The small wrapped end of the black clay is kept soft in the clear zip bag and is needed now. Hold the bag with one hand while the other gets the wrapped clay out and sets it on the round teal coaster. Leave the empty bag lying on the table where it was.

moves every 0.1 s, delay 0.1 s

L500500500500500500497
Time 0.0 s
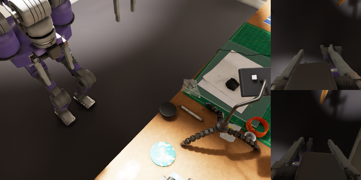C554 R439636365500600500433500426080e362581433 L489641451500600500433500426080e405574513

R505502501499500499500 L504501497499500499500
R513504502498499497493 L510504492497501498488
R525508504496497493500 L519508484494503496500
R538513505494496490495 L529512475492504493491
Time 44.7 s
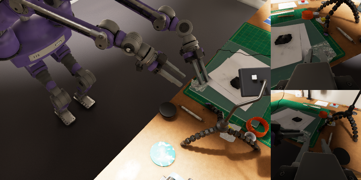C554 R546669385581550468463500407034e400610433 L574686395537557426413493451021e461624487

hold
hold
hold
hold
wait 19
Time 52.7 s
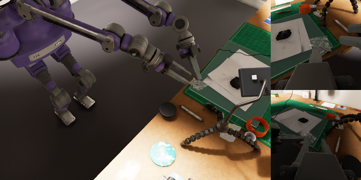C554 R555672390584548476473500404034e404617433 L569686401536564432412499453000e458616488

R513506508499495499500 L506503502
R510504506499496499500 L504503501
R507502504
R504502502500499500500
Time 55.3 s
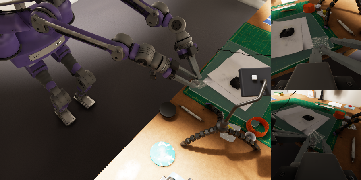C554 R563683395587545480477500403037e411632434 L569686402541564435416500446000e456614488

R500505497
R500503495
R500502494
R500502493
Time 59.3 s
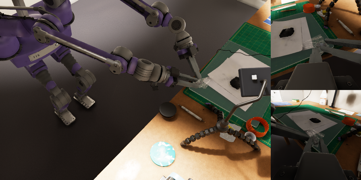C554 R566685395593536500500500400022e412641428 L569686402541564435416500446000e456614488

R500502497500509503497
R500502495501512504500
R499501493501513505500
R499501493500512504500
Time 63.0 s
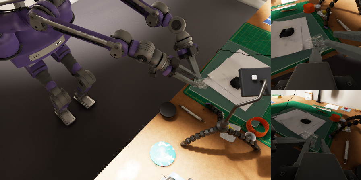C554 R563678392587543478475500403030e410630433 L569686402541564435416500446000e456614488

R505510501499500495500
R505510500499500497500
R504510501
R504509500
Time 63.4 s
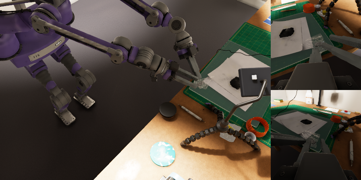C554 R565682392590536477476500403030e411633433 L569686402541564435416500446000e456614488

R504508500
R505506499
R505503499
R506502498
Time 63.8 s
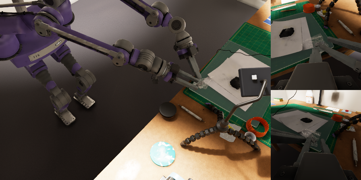C554 R566685392590536477476500403030e412637433 L569686402541564435416500446000e456614488

R506501498
R505501497
R504501496
R503501495
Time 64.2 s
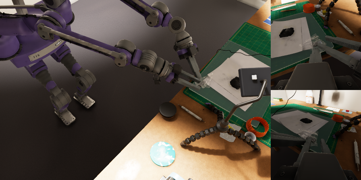C554 R568685392590536478476500403030e414641433 L569686402541564435416500446000e456614488

R501501494
R500502494
R500502495
R500502496
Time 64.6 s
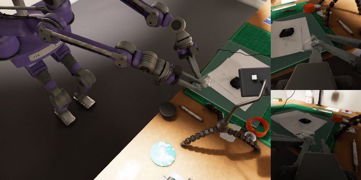C554 R568685390591536478476500403030e414643433 L569686402541564435416500446000e456614488

hold
R501501498500500500500
hold
hold
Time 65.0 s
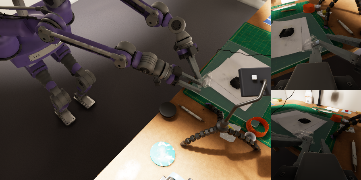C554 R568685389591536478476500403030e414643432 L569686402541564435416500446000e456614488

hold
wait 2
R501500500
R499497500
R496494500
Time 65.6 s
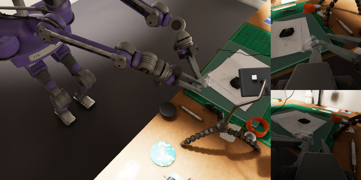C554 R568684389591536478476500403030e414643432 L569686402541564435416500446000e456614488

R493491499500500501500 L501505500
R489489498501500503500 L501504500500500500500
R484489496501500505500 L501501500
R481488495501500505500 L500498500500499499500
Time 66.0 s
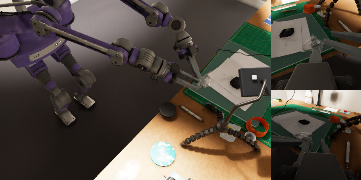C554 R564680389590539478476500403030e411634432 L569686402542563434416500446000e456614488

R480488494502500505500 L499494500499498499500
R480488494502500505500 L498492500498494499500
R482489495501500505500 L499494500499490499500
R486492496501500504500 L499498499499486499500
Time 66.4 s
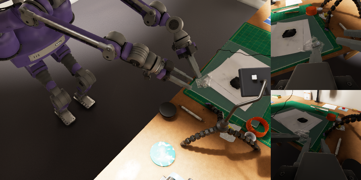C554 R555675386586546479476500403030e406622431 L569684402547561436419500441000e454611488

R491495497 L499499499499484499500
R496497499500500501500 L499499500500483499500
R499499500 L499499500500483499500
L499499500499483499500
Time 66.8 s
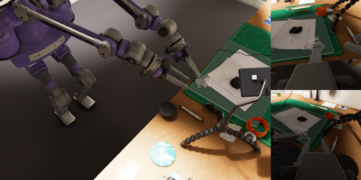C554 R552673385585548479476500403030e403617430 L568683402559560447433500426000e450607486

L499499500499485499500
L499499500499489500500
L499499501500492500500
hold
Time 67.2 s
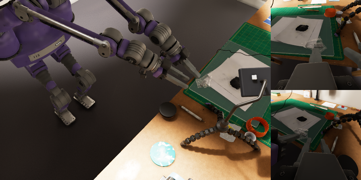C554 R552673385585548479476500403030e403617430 L568682402570559460451500413000e447606483

L500500500500498500500
hold
hold
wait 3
R499499500
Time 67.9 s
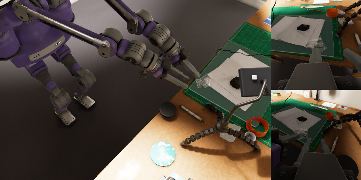C554 R552673385585548479476500403030e403617430 L568682402572559463454500411000e446606483

hold
hold
hold
L502500501500503500500
L505499502500506500500
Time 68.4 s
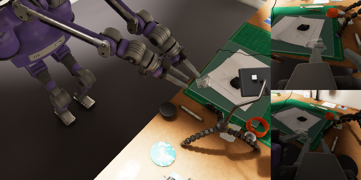C554 R552672385585548479476500403030e403617430 L568682402572559463454500411000e446606483

L508498503501510501500
L511498503501514502500
L513497504501516501500
L514497504501517501500
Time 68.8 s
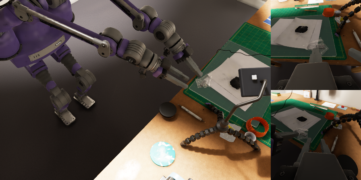C554 R552672385585548479476500403030e403617430 L571682403565561454442500419000e449608485

L515499503501518501500
L516501503500517500500
L514504502499514500500
R501500501500500500503 L512506502499511500500
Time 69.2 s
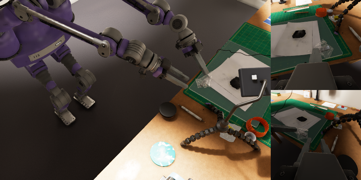C554 R552672385585548479476500403030e403617430 L578681405550562440423500436000e457615488

R503500502 L507508501500507500500
R505501504500501500506 L504509501500503500500
R507501507500502500500 L501508499500501500500
R509501509500503500503 L500507500
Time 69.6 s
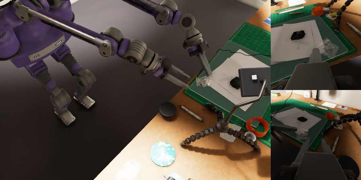C554 R553673386585549479476500403036e404618431 L581684405543562434417500445000e462623489

R511502509 L499505500
R511502509500502500504 L497503500
R511502509500503500500 L495504499
R510502509 L493504499
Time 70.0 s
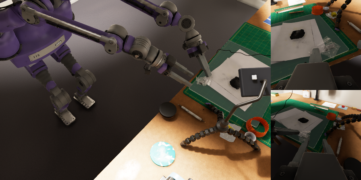C554 R557673390584549476472500404043e407622433 L581686405544561434417500445000e462623489

R508502506500502500500 L492504499
R505502503 L492504499
L493504499
R501501500 L493503499
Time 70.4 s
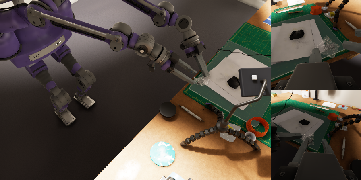C554 R560674393583549473469500405043e409625435 L578686405544561434417500445000e460619489

L494504499
R501500500 L496504499
hold
hold
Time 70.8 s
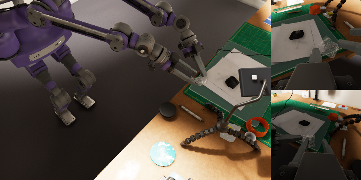C554 R560674393583549473469500405043e409626435 L576686405544561434417500445000e459617489

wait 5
R503503500500501499503
R505505501499501498506
R507506501499502497500
R508507501499502496507
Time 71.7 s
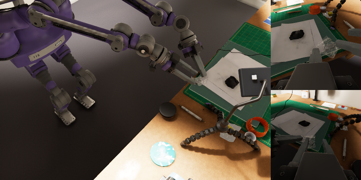C554 R561675393584547472469500405045e410627435 L576686405544561434417500445000e459617489

R509508502498503496500 L500505499
R509508502498503496503
R509507502499502496500
R509508501499502496500
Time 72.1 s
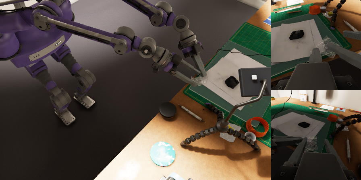C554 R565678394585541468465500406055e412632437 L576686405544561434417500445000e459617489

R507509501
R506511501499501499500
R504511500
R503510500
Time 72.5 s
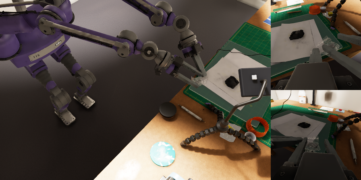C554 R568681395586538465463500407055e414638438 L576686405544561434417500445000e459617489

R502509499
R501508498
R500506498
R499505497
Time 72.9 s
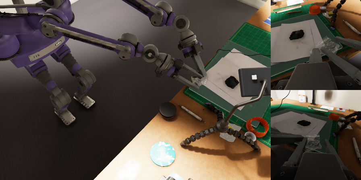C554 R568685395586537465463500407055e415642438 L576686405544561434417500445000e459617489

R498503495
R498502494
R498502494
R497502493
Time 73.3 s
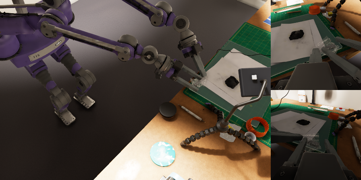C554 R568685394586537466463500407056e415641437 L576686405544561434416500445000e459617489

R497502492
R497502492
R497502492
R497502492
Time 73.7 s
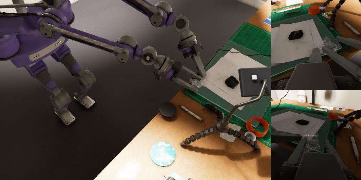C554 R567685392587537466463501407057e414640436 L575686405543561433416499445000e459617489

hold
hold
R498503494
hold
hold
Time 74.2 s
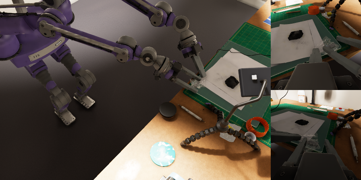C554 R567685392587537466463501407057e414640436 L575686405543561433416499446000e459617489

R499502496
R500502497
R501502500
R502501502
R502499502
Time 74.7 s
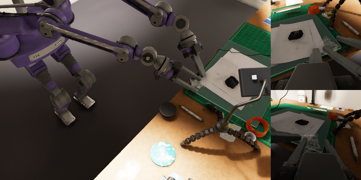C554 R567685392586537466463501407056e414640436 L575686405543561433416499445000e459617489

R501496503 L503504501
R499493503500499501500
R497491501501499502497 L502504501
R493489498501498503500 L502504501501500500500
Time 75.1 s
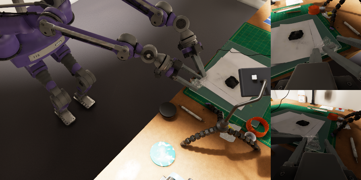C554 R567683393586538466463500407055e414638437 L575686405543561433416499445000e459617489

R489488496502497504500
R487488494502497505497
R487488494502497506500
R490490496502497505497
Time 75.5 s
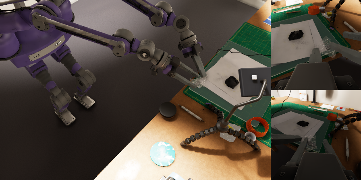C554 R562678392585543470466500406049e411629435 L575686405543561433416500446000e459617489

R493493497501498503500
R497497498500499502500
hold
R501501500
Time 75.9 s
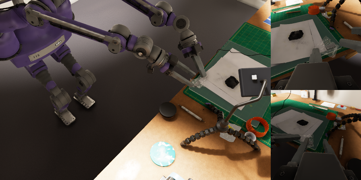C554 R559674390583548473469500405046e408624434 L575686405543561433416500446000e459617489

hold
R500501500500500500497
R498500498500499500500 L501502501
R494499495500498500500 L500499501501499500500
R488497491501497501497 L499495499501498500500
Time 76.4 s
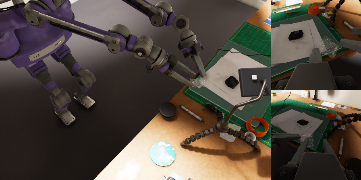C554 R558674390583548473470500405043e408624434 L575686405543561433416500446000e459617489

R483496488501496501500 L497490498501498500510
R481495487500495501497 L495490496501497500500
R481495487500495501500 L494492494501495501520
R486497491500496500497 L493494492500494501500
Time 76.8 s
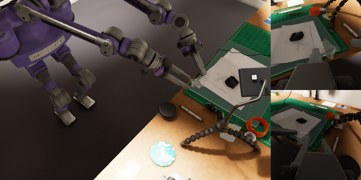C554 R552673385584549478475500403037e403617431 L574683404545562436418500443005e457614489

R491498494500497500500 L493496491501494501512
R496499498500499500497 L493497491501494501500
L493497491501494500510
R500500500 L493497491501494500500
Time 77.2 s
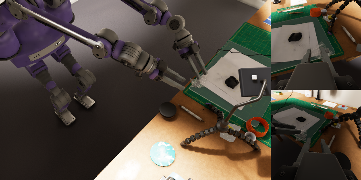C554 R547672383585550482479500402031e400613429 L571681400550563440423500436031e453611487

L493497491501494501505
L494500492501494501500
L495503492500495500500
L497507493500496500500
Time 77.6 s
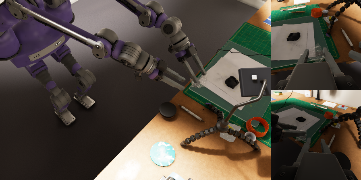C554 R547671383585550482479500402031e400613429 L568680397554564446429500429046e451610484

L498509495500497500500
L499510497500498500500
L500509499500499500497
L500507500
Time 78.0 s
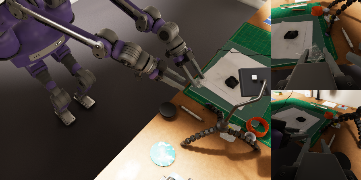C554 R547671383585550482479500402031e400613429 L567683394557564448433500426046e450611483

L500506500
L500504500500500500497
hold
L500501500500500500497
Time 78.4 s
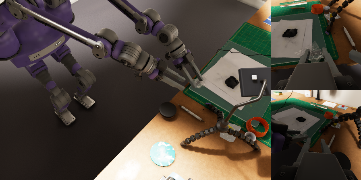C554 R547671383585550482479500402031e400613429 L567685394557564449433500426041e451612482

hold
L500501499500500500497
hold
L500501500500500501497
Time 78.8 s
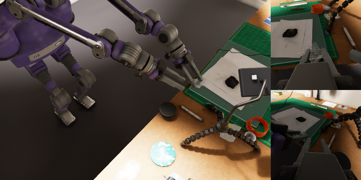C554 R547671383585550482479500402031e400613429 L567685394557564449433500426036e451612482

hold
hold
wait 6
L501500500
L501500499500502500500
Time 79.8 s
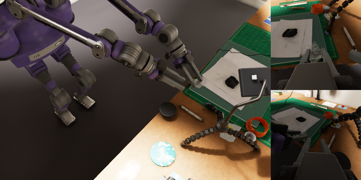C554 R547671383585550482479500402031e400613429 L567685394557564449433500426036e451612482

L501499499500504500500
L501499500499508499500
L501500499498513499500
L502500499498516499500
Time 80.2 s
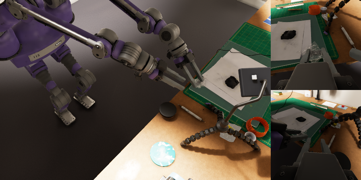C554 R547671383585550482479500402031e400613429 L568685394553563443427500432036e452612483

L502500499498517499500
L501500498497518499500
L502499498497518498500
L502500499498517498500
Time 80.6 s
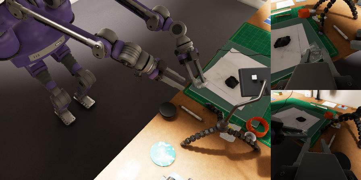C554 R547671383585550482479500402031e400613429 L568685393537560429412499453036e457617485

L501500499498516499500
L500500500498512499500
L500501500498508499500
hold
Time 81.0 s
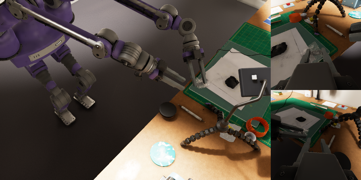C554 R548672383585550482479500402031e400613429 L569685393523558422404500472036e463626487

L500501500
hold
hold
L501501500500500500495
hold
